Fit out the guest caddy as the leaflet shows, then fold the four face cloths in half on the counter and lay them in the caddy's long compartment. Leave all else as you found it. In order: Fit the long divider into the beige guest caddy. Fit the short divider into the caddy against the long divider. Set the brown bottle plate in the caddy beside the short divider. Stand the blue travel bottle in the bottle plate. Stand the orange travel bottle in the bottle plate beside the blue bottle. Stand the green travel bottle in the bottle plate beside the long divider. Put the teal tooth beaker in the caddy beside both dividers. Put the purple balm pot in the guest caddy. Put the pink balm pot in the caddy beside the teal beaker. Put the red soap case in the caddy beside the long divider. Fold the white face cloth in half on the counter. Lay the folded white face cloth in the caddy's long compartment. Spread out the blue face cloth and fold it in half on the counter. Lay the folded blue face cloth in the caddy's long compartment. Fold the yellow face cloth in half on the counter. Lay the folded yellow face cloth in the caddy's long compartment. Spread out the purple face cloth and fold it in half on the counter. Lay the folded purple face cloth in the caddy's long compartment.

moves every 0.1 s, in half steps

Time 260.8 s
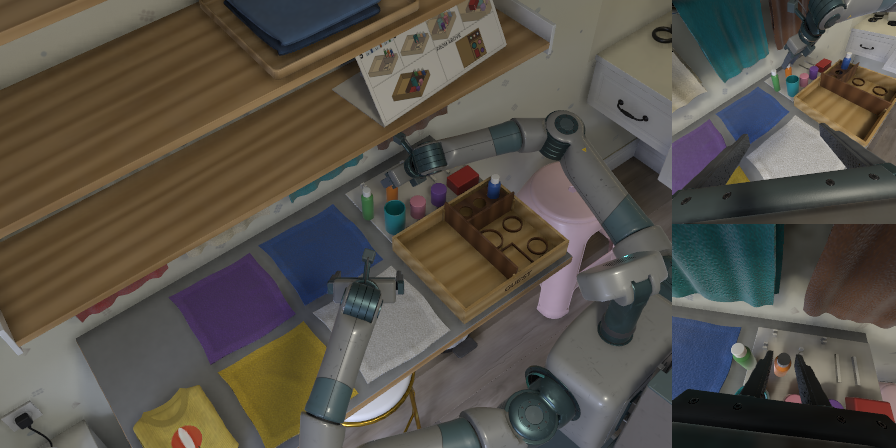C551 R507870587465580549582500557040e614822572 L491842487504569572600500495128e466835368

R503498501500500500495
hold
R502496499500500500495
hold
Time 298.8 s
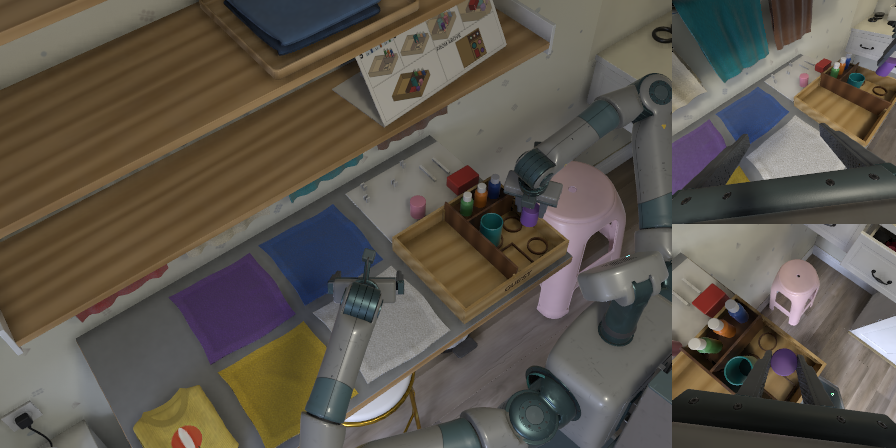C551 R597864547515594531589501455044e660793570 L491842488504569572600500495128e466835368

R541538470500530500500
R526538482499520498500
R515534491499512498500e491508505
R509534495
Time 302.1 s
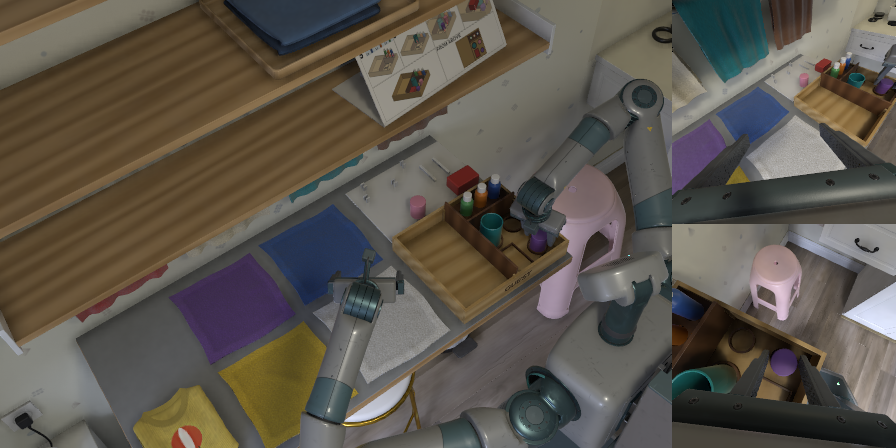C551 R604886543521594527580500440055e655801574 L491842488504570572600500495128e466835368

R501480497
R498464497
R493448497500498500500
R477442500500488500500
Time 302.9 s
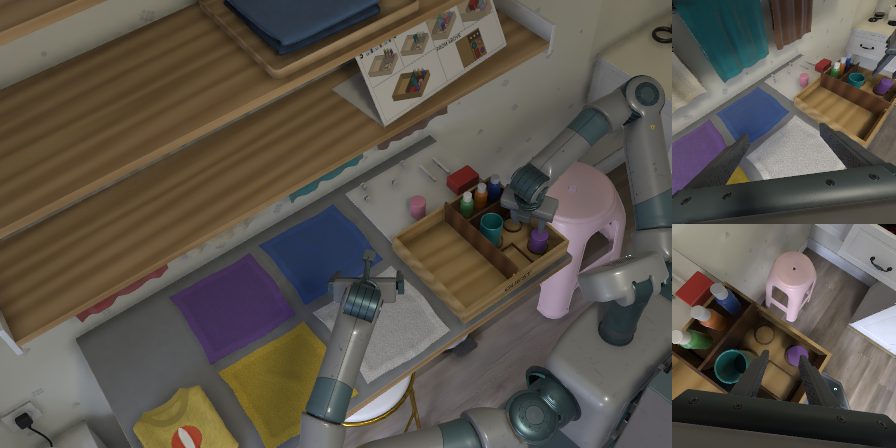C551 R594872544515594531589500455055e652795571 L491842488504570572600500495128e466835368

R417470514501456502500e457498496
R414482517501456502500
R411490519501456502503
R409494520501458502500
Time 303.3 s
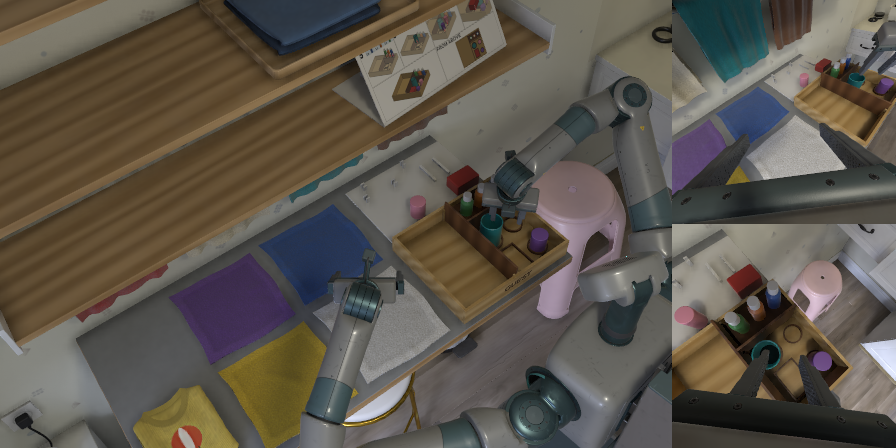C551 R579868547507594534598500480057e645795570 L491842487504570572600500495128e466835368

R409496520501458502500
R409496520501458502500
R409496520501456502500e455518499
R409496520501456502500e457516498
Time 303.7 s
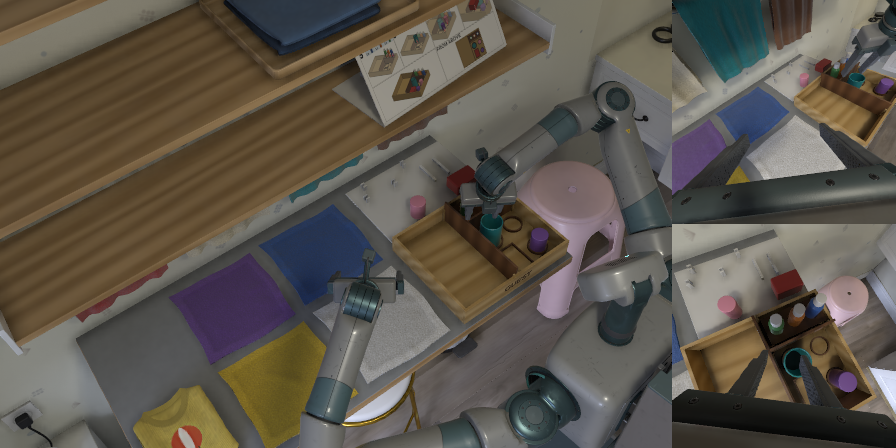C551 R562867550498594534600500505058e636799570 L491842488504570572600500495128e466835368

R411496519501456502503
R414498525501458502500
R418502534501462502500
R424510549501464502500
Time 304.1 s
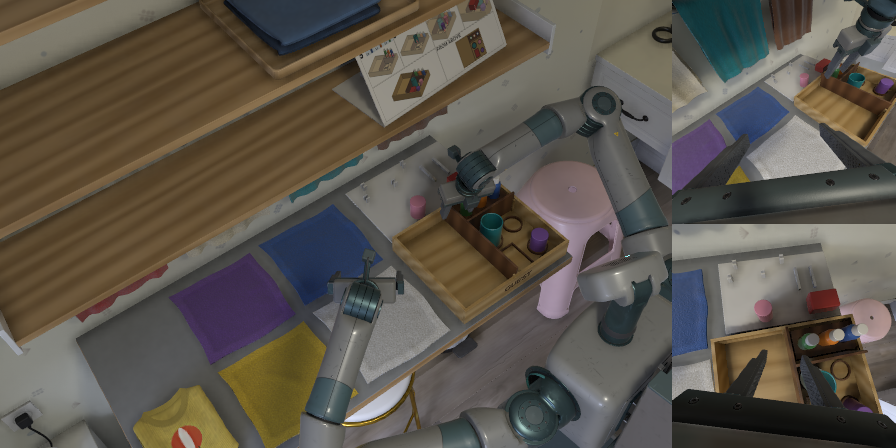C551 R547867554490594533596500530061e630802570 L491842487504569572600500495128e466835368

R431516563501466502500
R435520573501468502500
R437520576501470502500e483538510
R441528572501472502500e482536509
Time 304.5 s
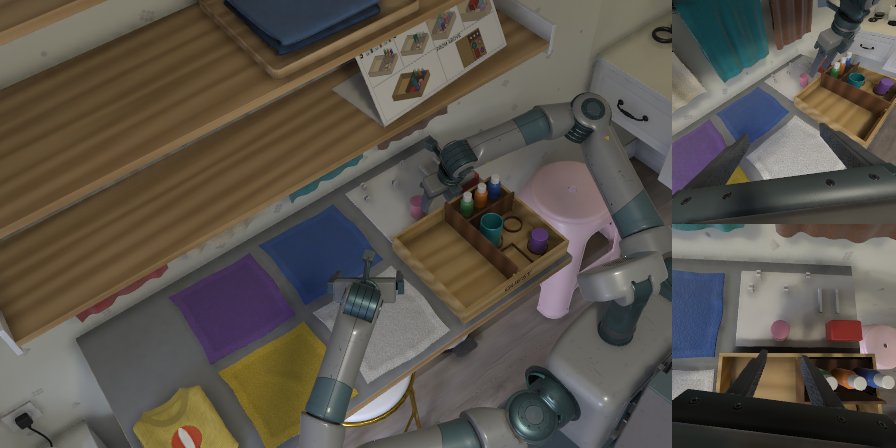C551 R535871566484594530588500548061e626809573 L491842488504570572600500495128e466835368

R448538565501478502500
R460550550501484502500
R474562537
R485560526
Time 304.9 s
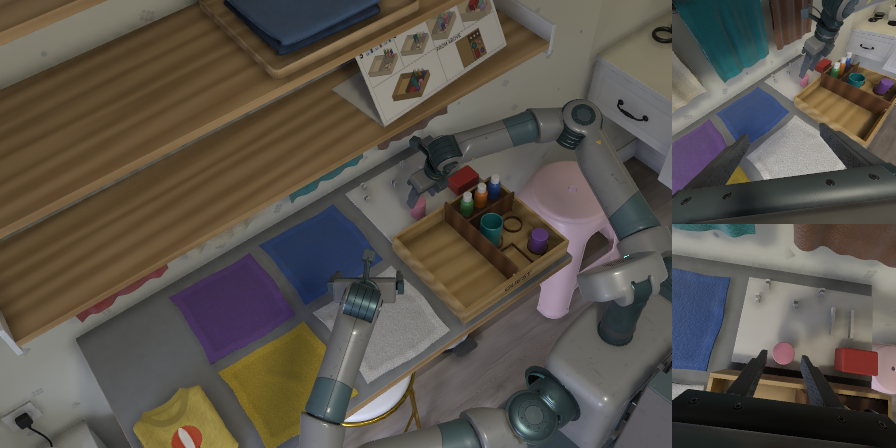C551 R527877575481594528582500557061e623816574 L490842487504570572600500495128e466835368

R492550517
R496532509
hold
hold
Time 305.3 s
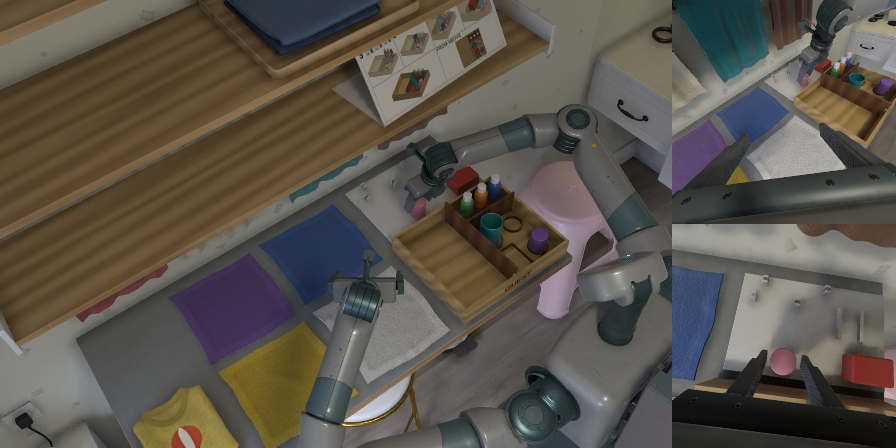C551 R525886578480594528582500557061e622820575 L491842488504570572600500495128e466835368

hold
hold
R503498501
hold
R504498502
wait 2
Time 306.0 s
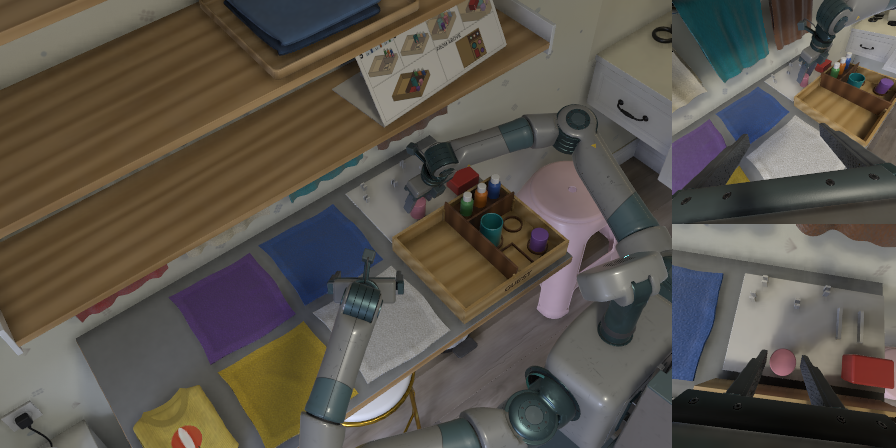C551 R525886578480594528582500557061e622820575 L491842487504569572600500495128e466835368

hold
R502498499500500500495
hold
R502498499500500500495
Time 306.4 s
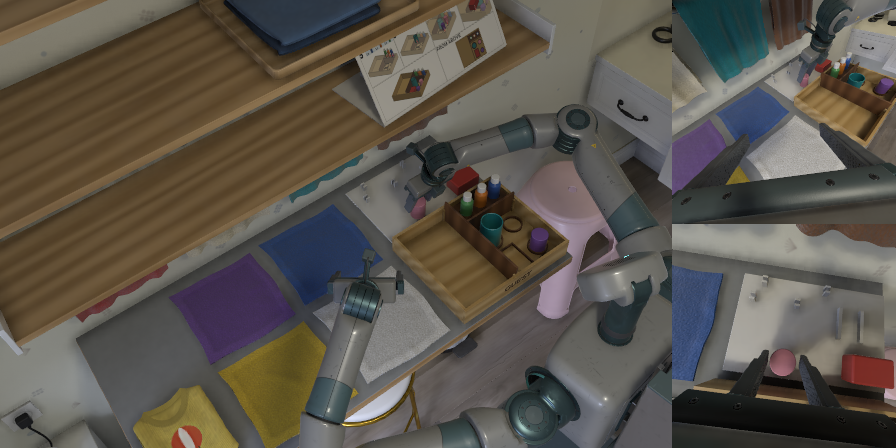C551 R525886578480594528582500557052e622820575 L491842487504570572600500495128e466835368

hold
R503498501500500500495
hold
R504498500501500502495
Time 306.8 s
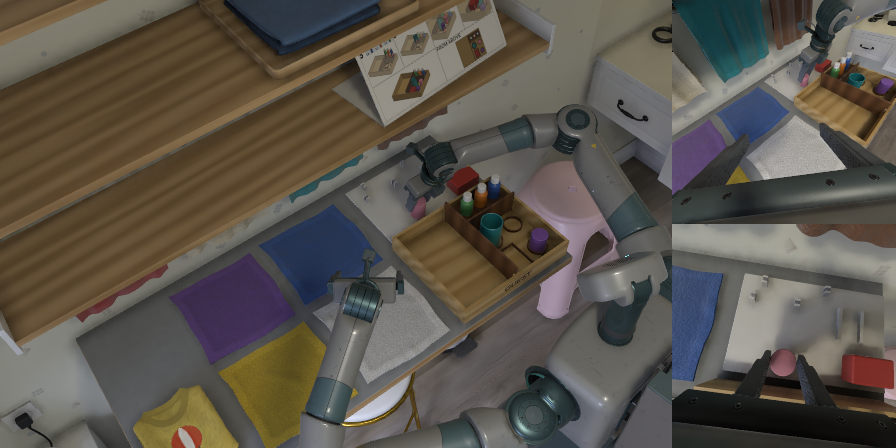C551 R525886578481594528582500557044e622820575 L491842487504569572600500495128e466835368

hold
R504498500500500500495
hold
hold
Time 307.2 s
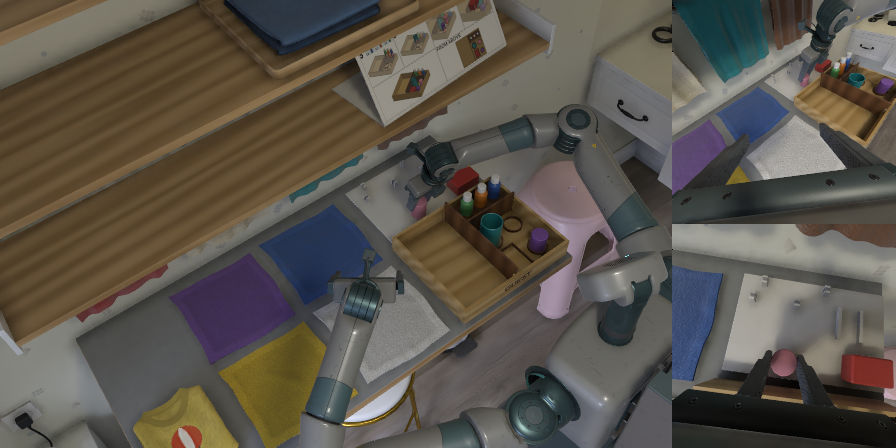C551 R525886578480594528582500557044e622820575 L491842488504570572600500495128e466835368

R502498499
hold
hold
R502486499
R502474499
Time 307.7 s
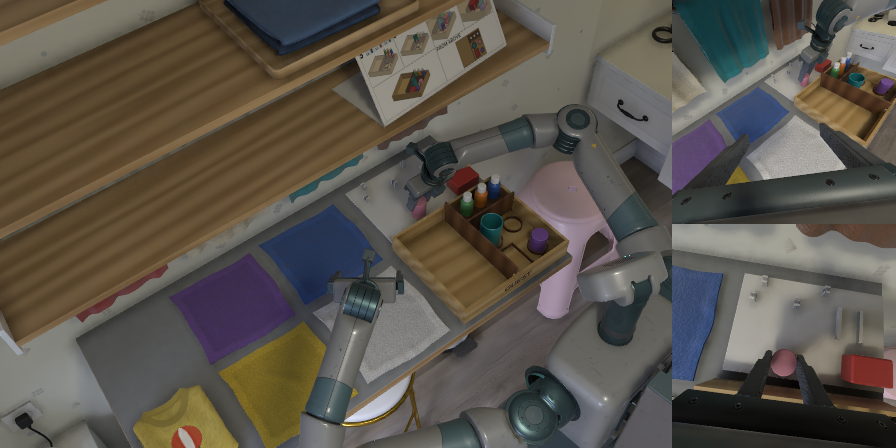C551 R525885578481594528582500557044e622820575 L491842488504570572600500495128e466835368

R503454501
R506438499
R513424494
R523416488
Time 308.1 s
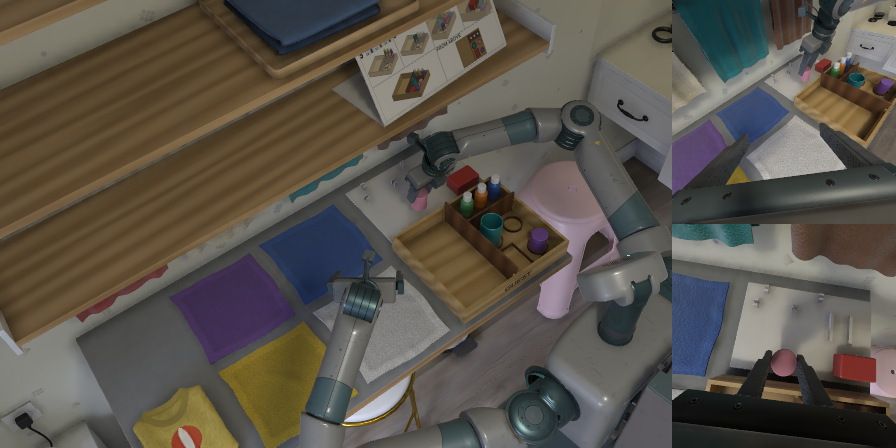C551 R526875577480594528582500557044e623815574 L491842488504569572600500495128e466835368

R536416482
R550420479
R559426478e547458497
R564432477
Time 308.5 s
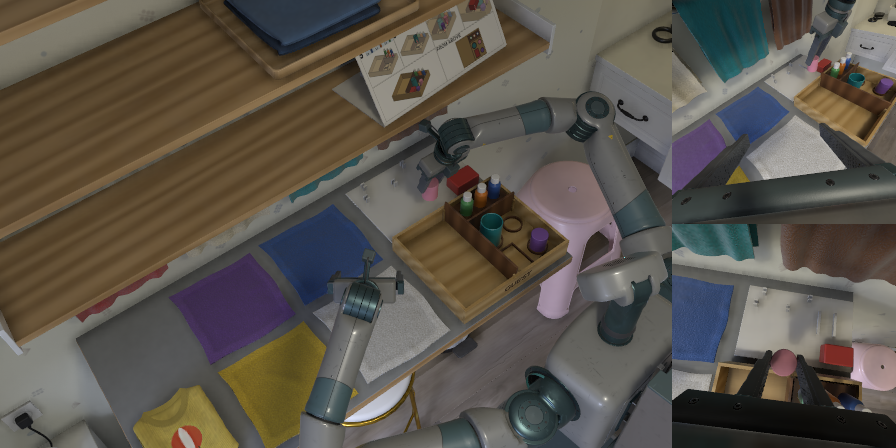C551 R534861574480594529582500557044e629808573 L491842488504569572600500495128e466835368

R565440479500506500500
R564452482500512500500
R563470485500522500500
R564484489499532498500
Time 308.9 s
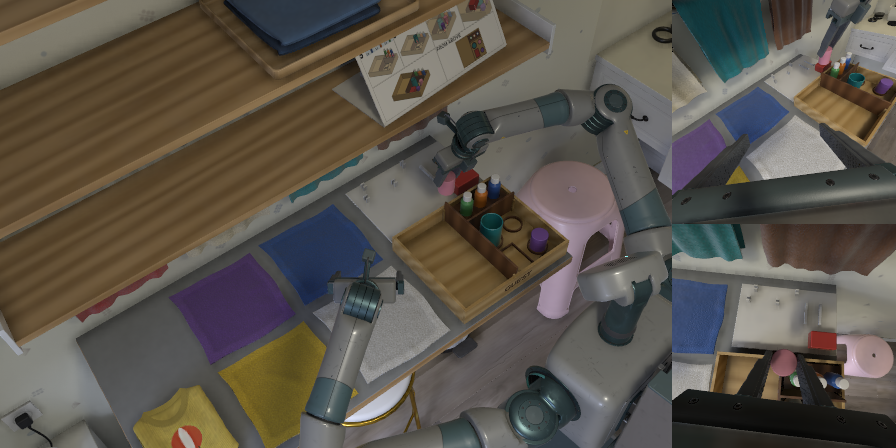C551 R543854571482594530585500552044e637803573 L491842487504569572600500495128e466835368

R562494490499538498500
R562498490499540498500
R562500490500538500500
R564498489500538500500
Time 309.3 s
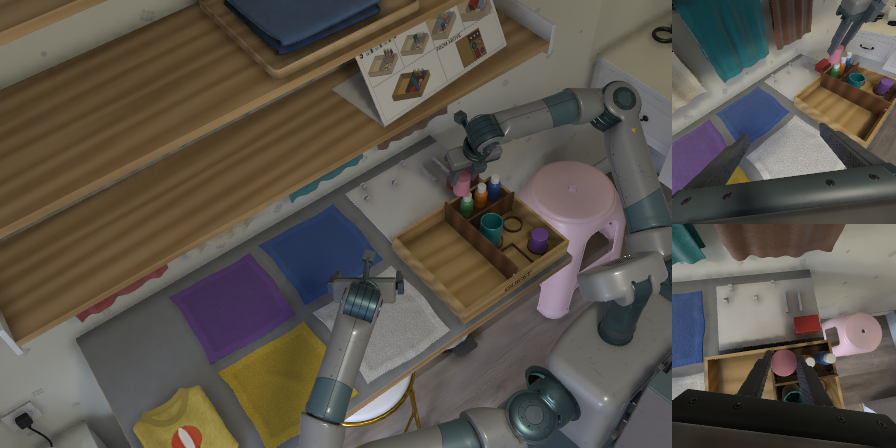C551 R554854569490594534596500529044e642800572 L490842488504569572600500495128e466835368

R564498489498538501500e526484496
R564498489497540499500
R564498489500540500500
R564500489499540498500
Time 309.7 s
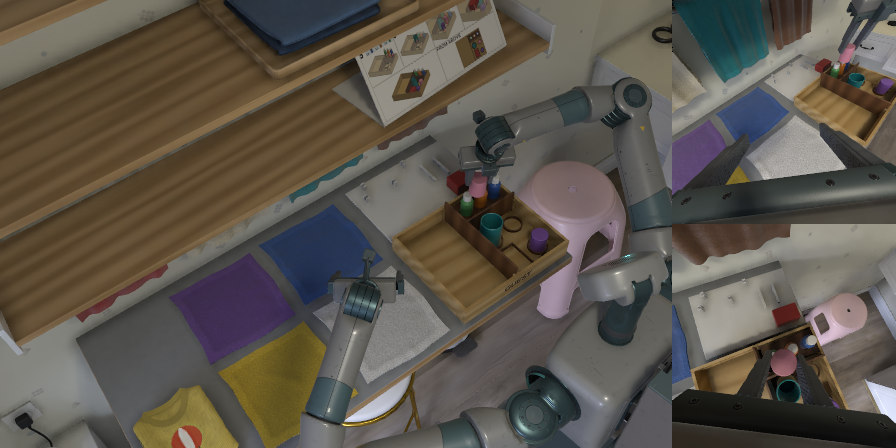C551 R565854568498594534600500506044e647797571 L491842488504569572600500495128e466835368

R563500487500538500500
R561500488499538498500
R561504488500538500500
R561508488500540500500e523492495
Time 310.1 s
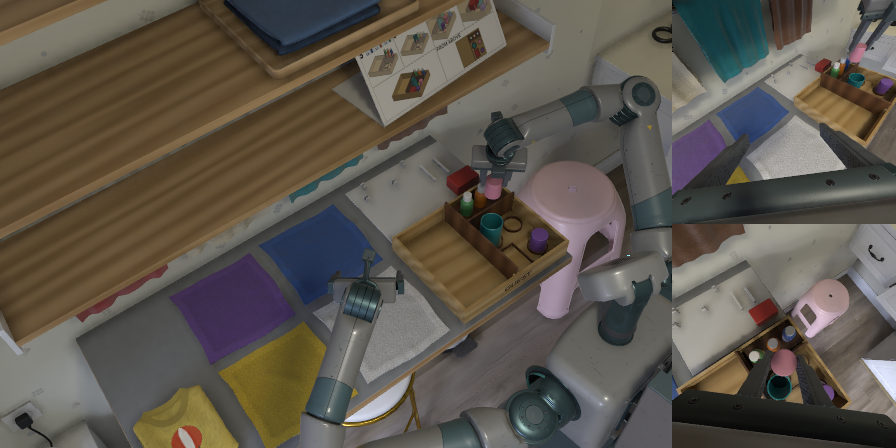C551 R574854566505594534599500486044e651796571 L491842488504569572600500495128e466835368

R561512488500540500500e529482489
R561514488499540498500e530472484
R560516487499538498500e529478487
R558518488500536500500e526490493
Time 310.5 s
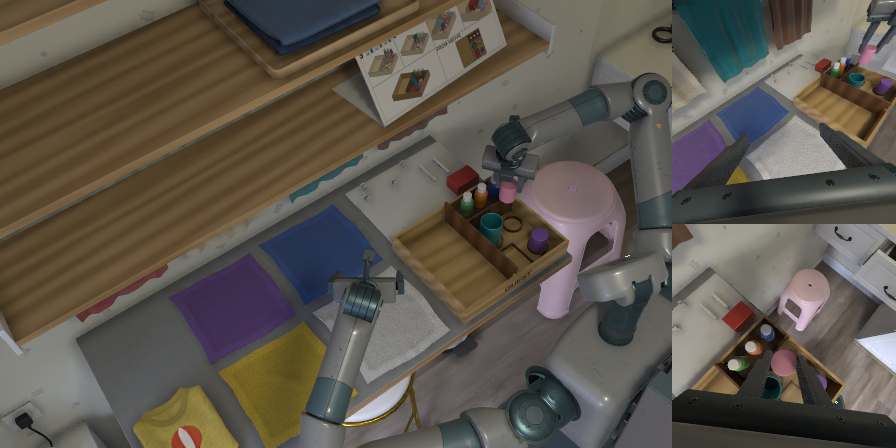C551 R585857564514594532592500460044e656792569 L491842487504569572600500495128e466835368

R546530491500528500500e519506505
R530542496e509516511
R517546497
R508544498
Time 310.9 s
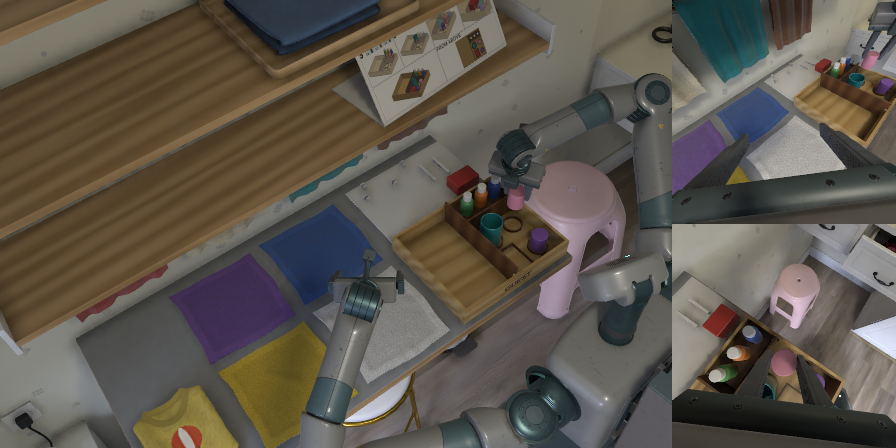C551 R590864563517594530587500451044e659794570 L491842488504570572600500495128e466835368

R503548498
R502558499
R502566499
R504568500e489530516
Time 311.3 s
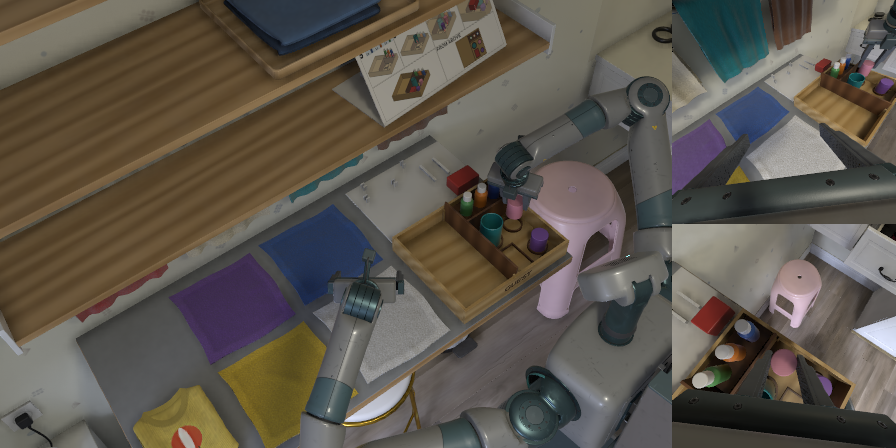C551 R590875563517594530587500452044e658798573 L491842488504570572600500495128e466835368

R503558498
R503542498
R503524498
R502510499
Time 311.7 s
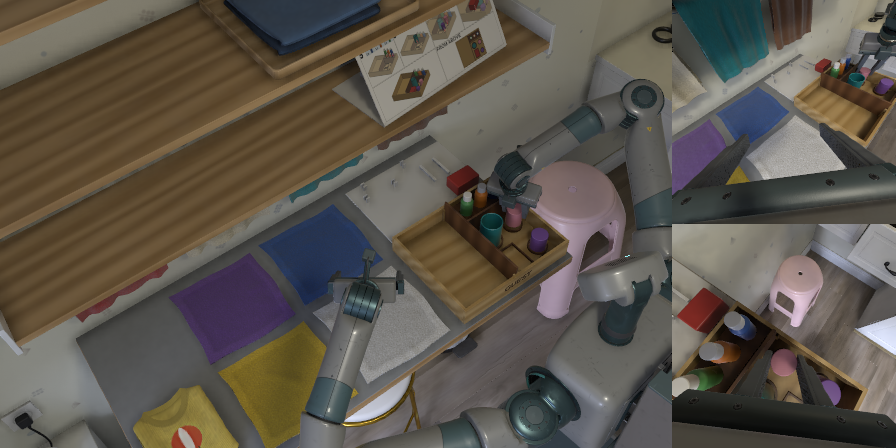C551 R590882563517594530588500452044e656802574 L491842488504570572600500495128e466835368

hold
R502498499
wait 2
R503500501
R503504501
R504508502
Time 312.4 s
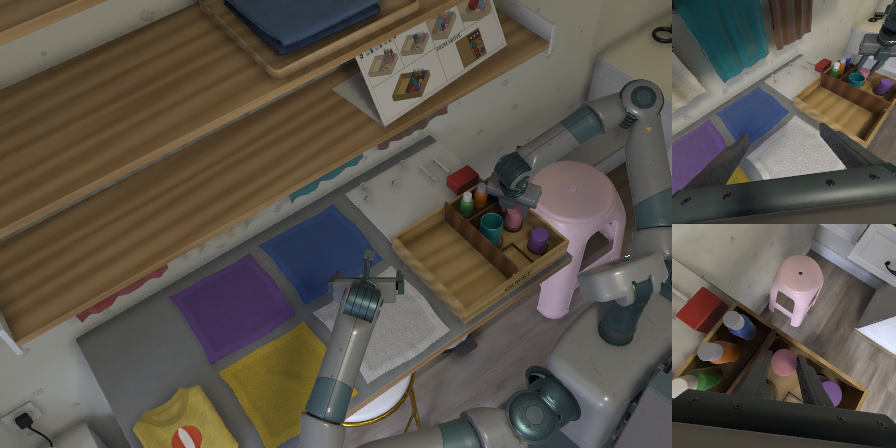C551 R590883563517594530588500452044e656802575 L491842488504570572600500495128e466835368

R503510501
R503510501
R502510499
R502510499
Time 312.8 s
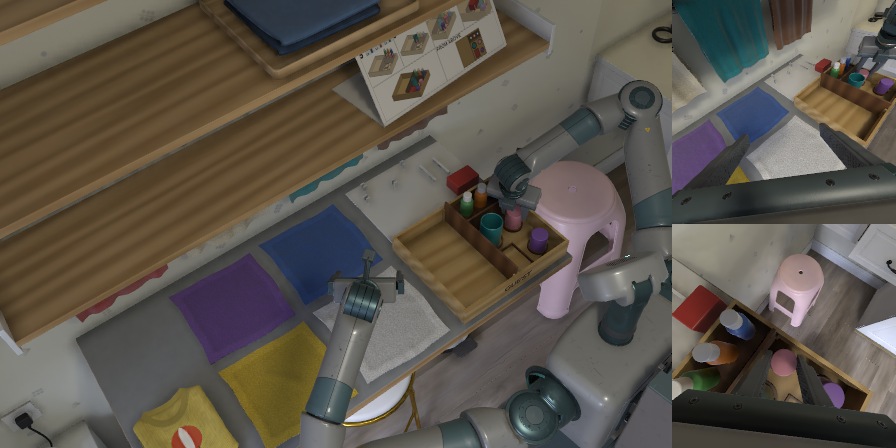C551 R591885563517594530588500452044e656803575 L491842488504570572600500495128e466835368

R502510499
R502508499
R502498499
hold
hold
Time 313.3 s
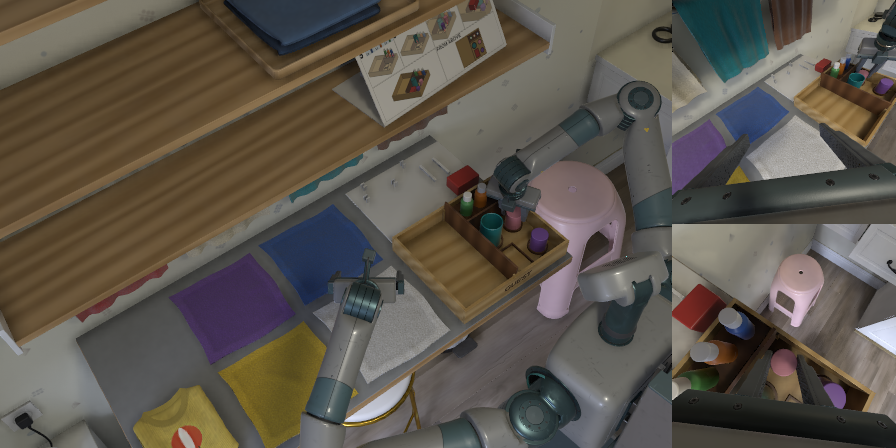C551 R590885563517594530588500452044e656804575 L491842488504569572600500495128e466835368

hold
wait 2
R502498499500500500510
R502498499500502500506
hold
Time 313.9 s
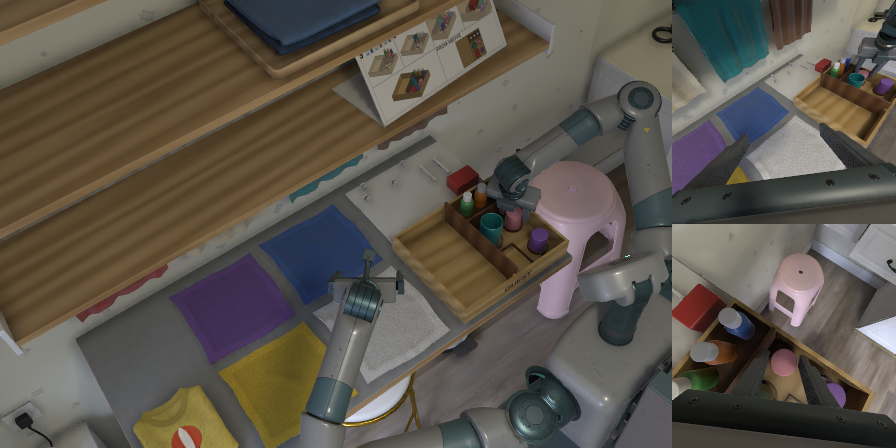C551 R590885563517594530587500452050e656804575 L491842488504570572600500495128e466835368

R502492499
R502482499
R501464497
R500448496
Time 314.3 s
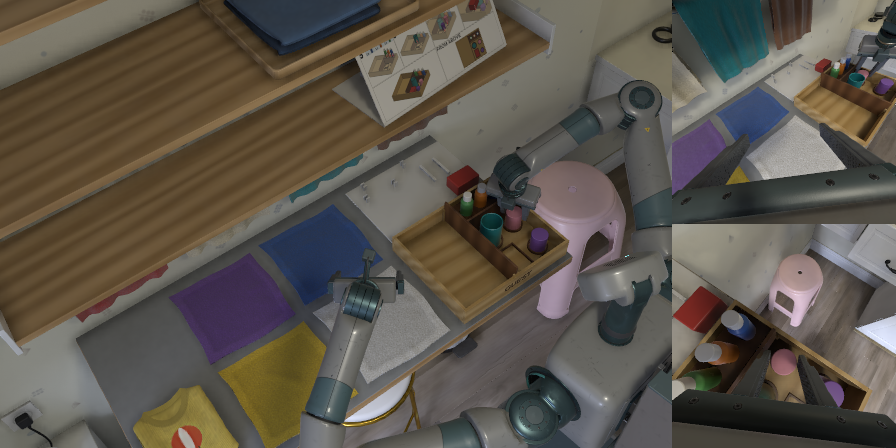C551 R590883563517594530587500451050e656803575 L491842488504570572600500495128e466835368

R498438497500502504500
R496434500502506511503
R491436505502512518500e529478487
R488442512502518522504e533482489
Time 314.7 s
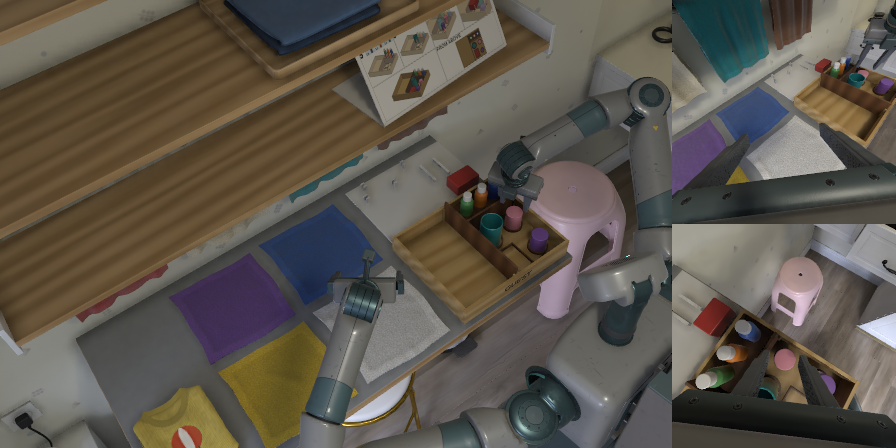C551 R589872563513594530585504448053e659799573 L491842488504569572600500495128e466835368

R485446514501520525500e537486491
R486448516502522527503
R481456523502520527500
R474464535502520527503
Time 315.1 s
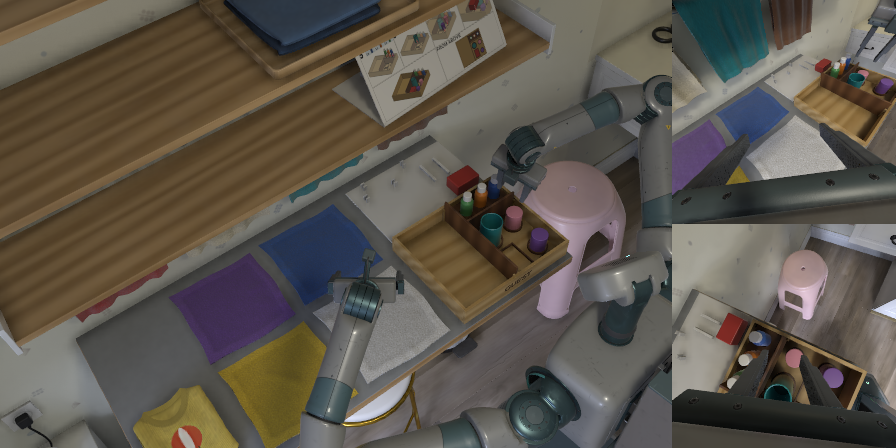C551 R586863566502595530577518438058e666797571 L491842488504569572600500495128e466835368

R465474550501518525500
R456484562499516524503
R451490570499516524500e502520511
R449492574499516524503e499520510
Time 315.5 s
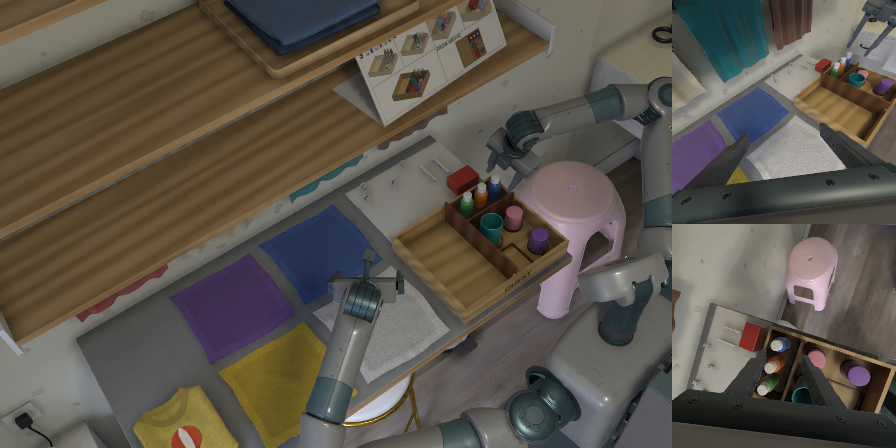C551 R580860574493595530568526432064e668800573 L491842488504569572600500495128e466835368

R447492575499516524500e495518510
R447492575499516524500
R452506571501512521500
R459524563499510514500
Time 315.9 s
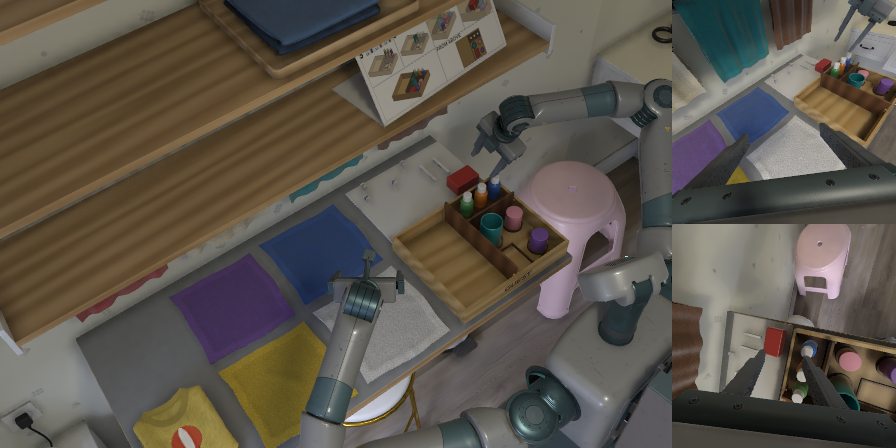C551 R570859588482594530556535424067e667803574 L491841488504569572600500495128e466835368

R465546554
R467560546499502503503
R473568540497500499500
R477570535492500495500e462532514
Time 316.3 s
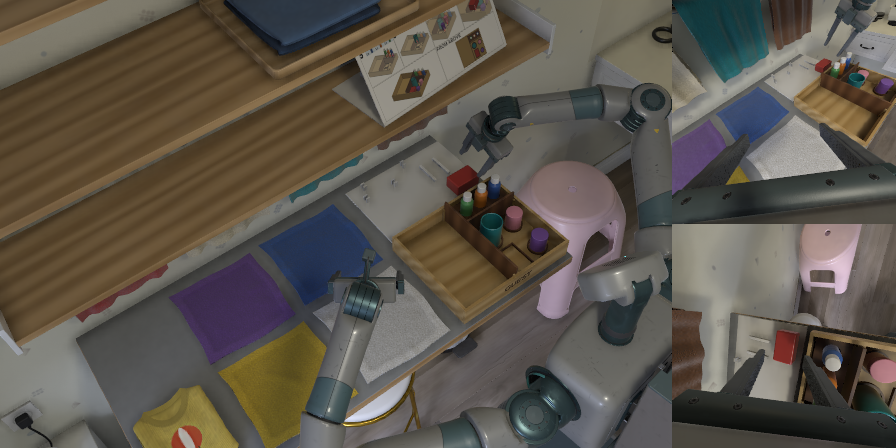C551 R563869597480594529553535423070e662809577 L491842488504570572600500495128e466835368

R483568529485500491500e453530512
R486564523480500486500
R490552513475500482500
R495538508472500482500
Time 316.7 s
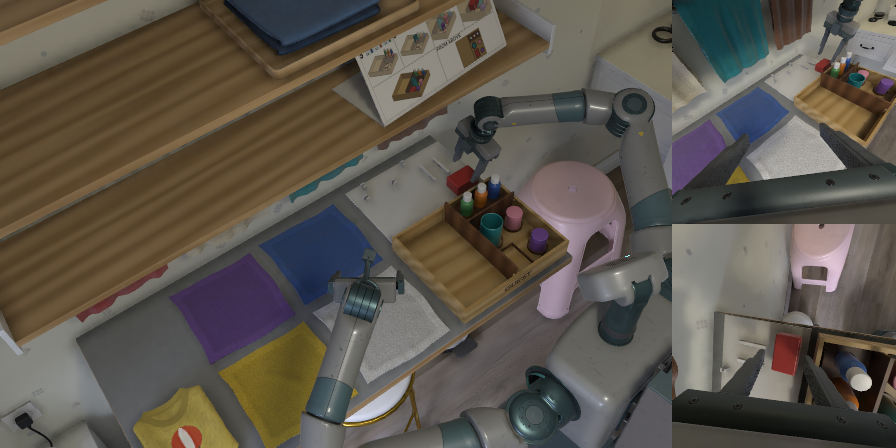C551 R561880602487597518555522420070e654814579 L491842488504570572600500495128e466835368

R497522502473500483500
R500512500477500486500
R502508499481500488500
R502506499487500490500
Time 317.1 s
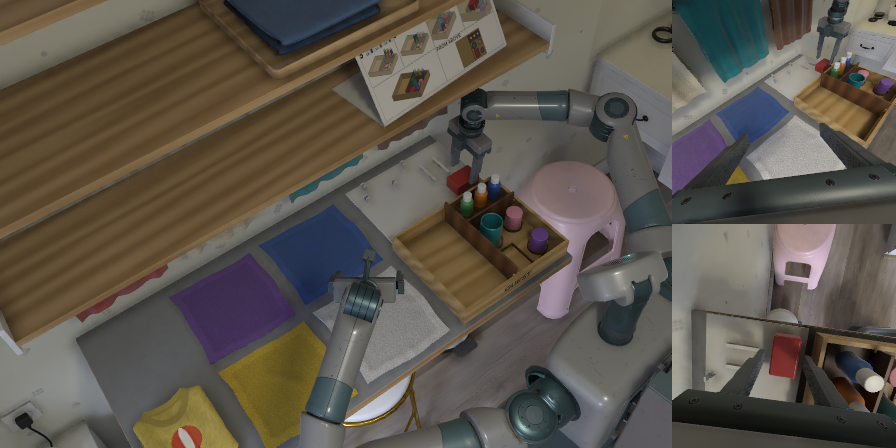C551 R560884602497600504556505418070e645817580 L491842488504570572600500495128e466835368

R502512499491500494500
R502522499
R502530499
R503534501
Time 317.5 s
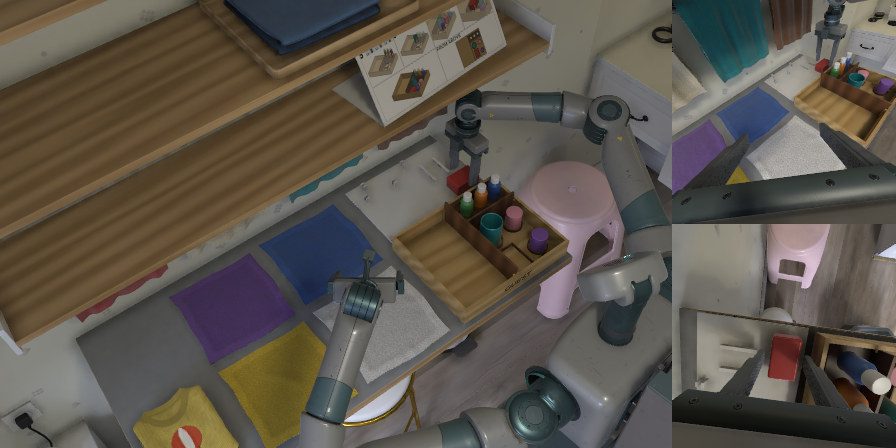C551 R560887602500600500557500418070e643819580 L491842488504570572600500495128e466835368

R502526499
hold
R502502499
hold
hold
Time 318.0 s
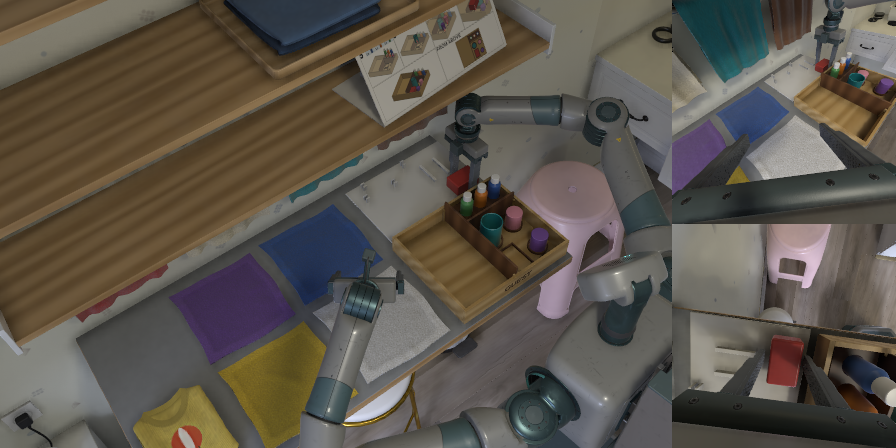C551 R560891602500600500557500417070e643821581 L491842488504570572600500495128e466835368

R502498499500500500497
hold
R502498499500500500497
hold
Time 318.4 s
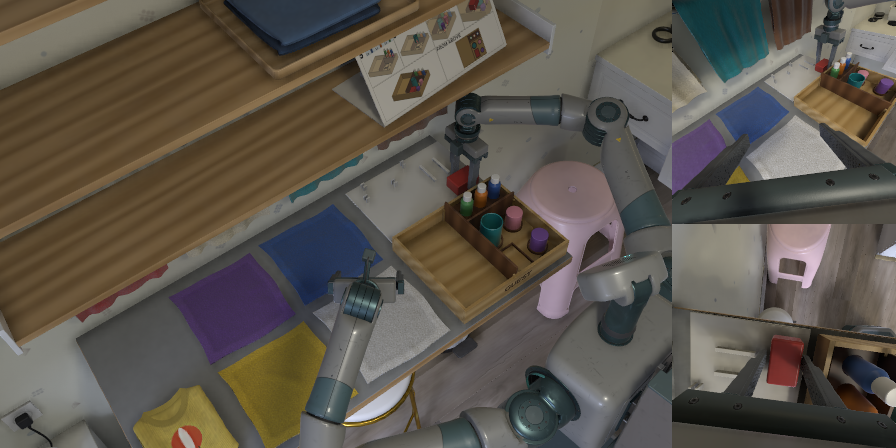C551 R560891602500600500557500417064e643820581 L491842488504570572600500495128e466835368

R503498498500500500497
hold
R502498499500500500497
hold
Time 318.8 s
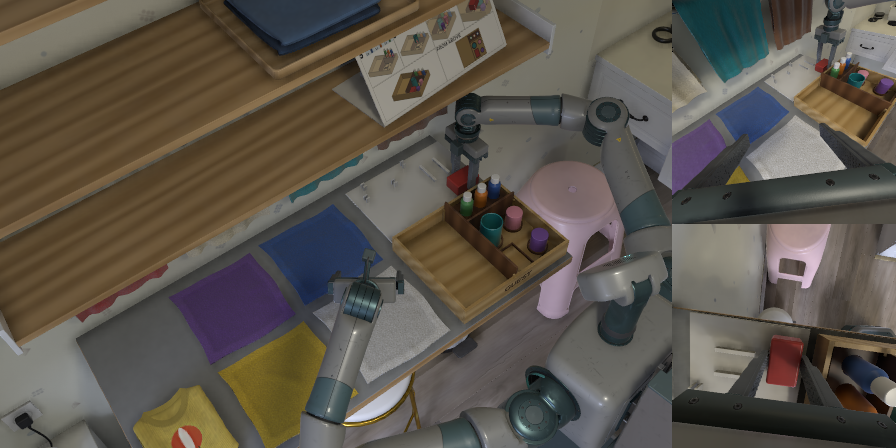C551 R560891602500600500556500417058e643820581 L491842488504570572600500495128e466835368

R502498499500500500497
hold
R502498499500500500497
hold
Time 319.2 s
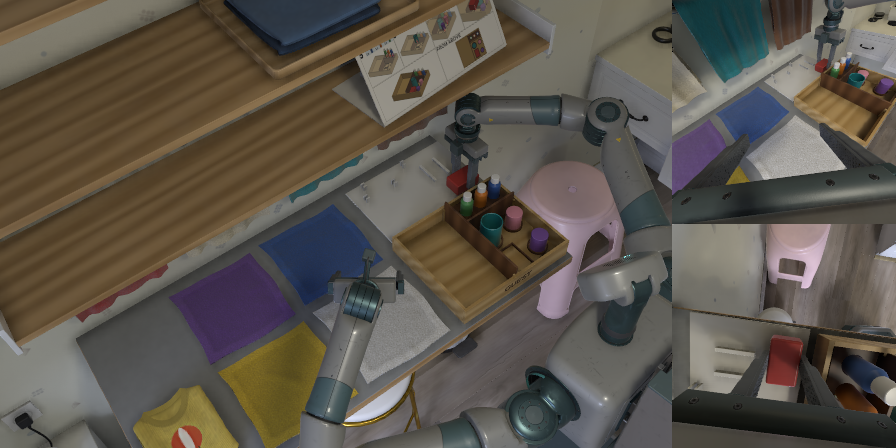C551 R560891602500600500557500418054e643820581 L491842488504570572600500495128e466835368

R502498499500500500497
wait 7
R503488498501500502500
R503476498504500502500
R502464496509500506500
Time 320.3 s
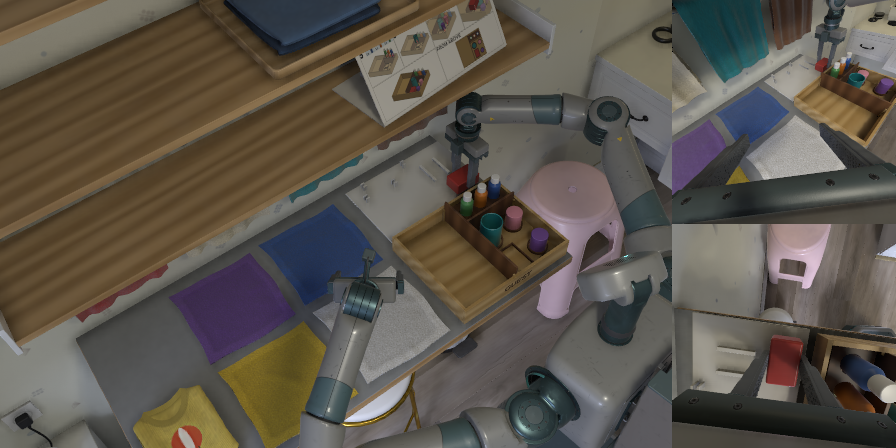C551 R560889602499600501556501417054e643820580 L491842488504570572600500495128e466835368

R504458495513500510500e527472495
R506456494521500515500
R509454492526500519500
R510450487529498520500
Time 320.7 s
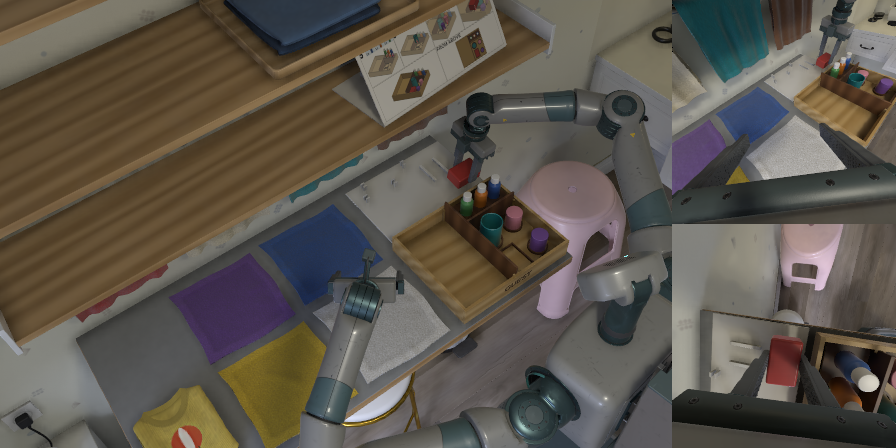C551 R561881601490599514556517419054e650815580 L491842488504569572600500495128e466835368

R512444481529496520500
R515434472528492518500
R519426462524490513500
R523422458516488507500
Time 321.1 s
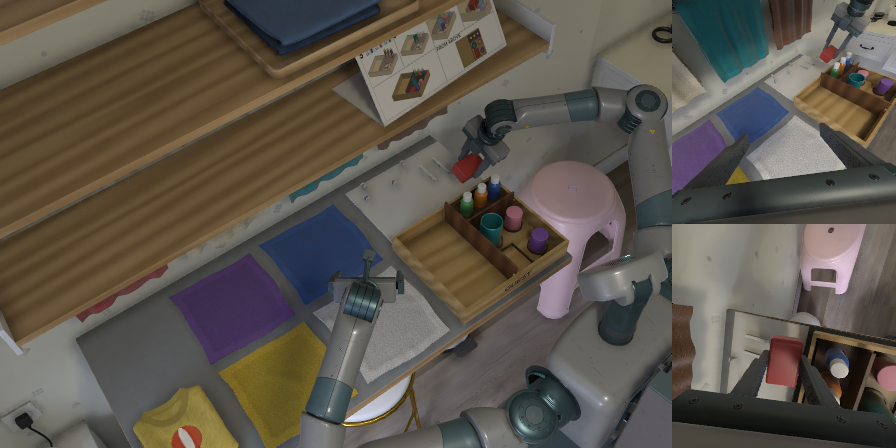C551 R563872597480594527556534425054e661810578 L491842488504570572600500495128e466835368

R524422455510486501500e526460482
R524426455505486497500
R523432453503482493500
R524452450499476491500
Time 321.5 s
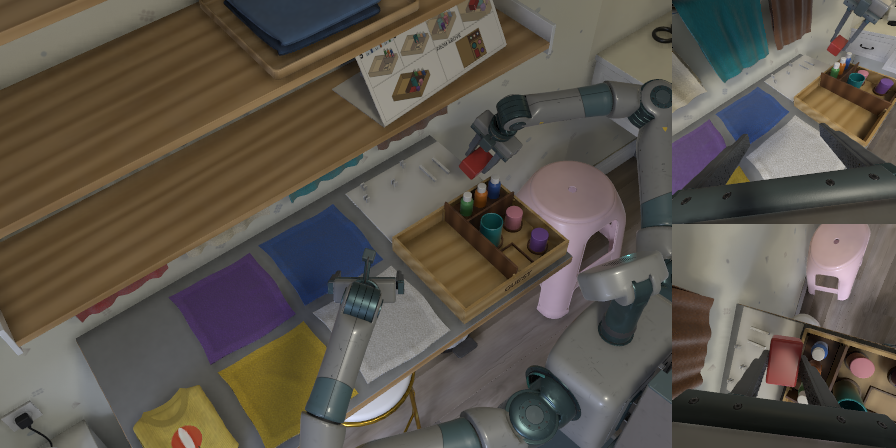C551 R566859590478593530563537431054e666803575 L491842488504570572600500495128e466835368

R521474450497470488500
R521492450496468486500
R521498450495466484500
R520498448495466484500
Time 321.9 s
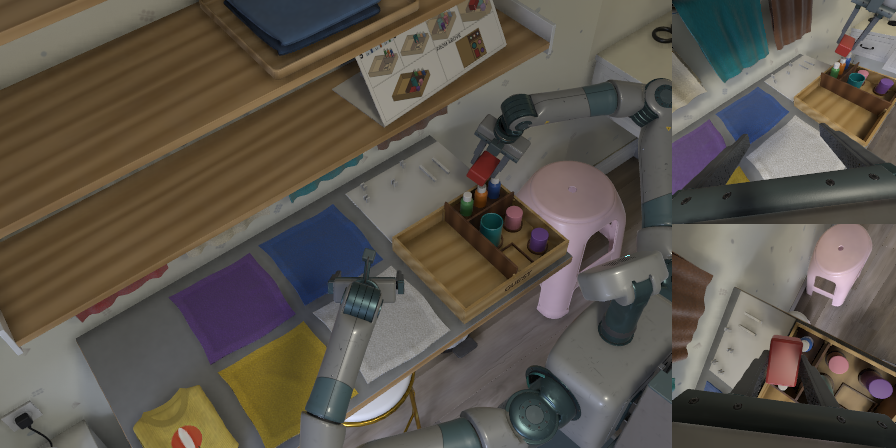C551 R570857581480595525577531444054e667802574 L491842488504570572600500495128e466835368

R521498450495464484500
R521500450496464486500e498494497
R521500450496464486500
R522498449496466486500
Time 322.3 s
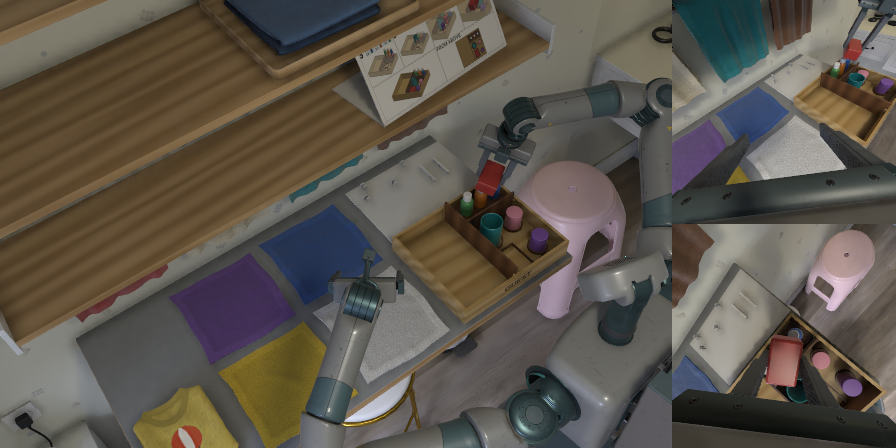C551 R573857573484597519589522461054e667801573 L491842488504570572600500495128e466835368

R522498449495466484500
R521498450493466485500
R522500451493464485500
R521502450495464489500
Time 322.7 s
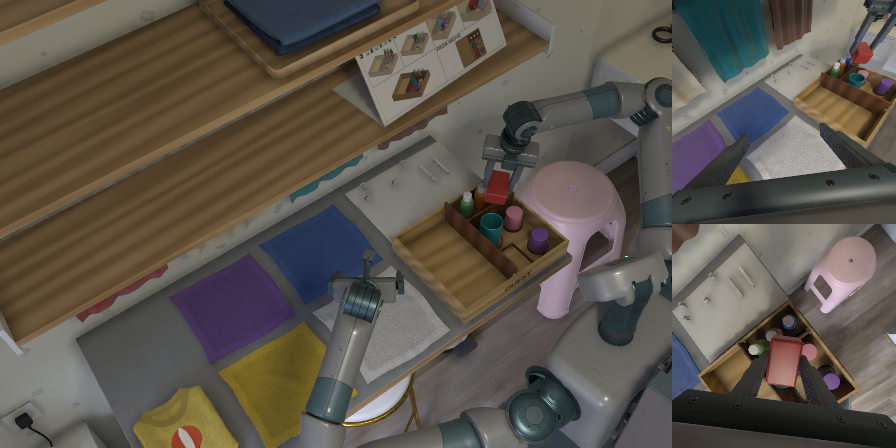C551 R577857563490599512598512483054e666800573 L491842488504570572600500495128e466835368

R520506448496464490500
R518510449496464493500
R518512449493462493500e494502501
R516512450493462493500e494502501
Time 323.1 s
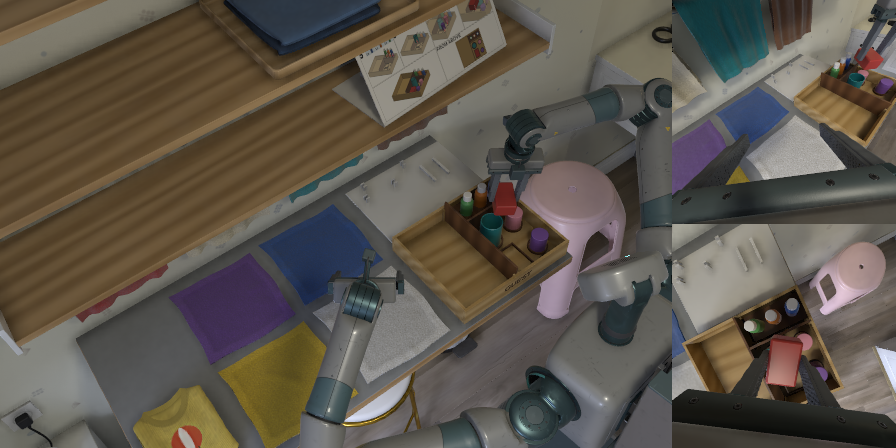C551 R579859555492599509600507502054e665801574 L491842488504570572600500495128e466835368

R518510449496462493500
R518510449496464493500
R518510449496464493500
R518510449493462493500
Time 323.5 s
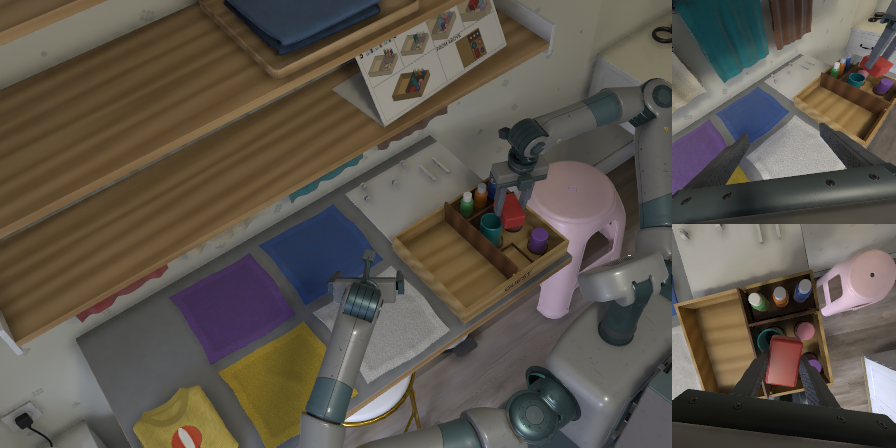C551 R582861546496600504596503526054e664801574 L491842488504570572600500495128e466835368

R518512449493462493500
R518512449493462493500
R518514449496464493500
R518520454497468495500e485504502
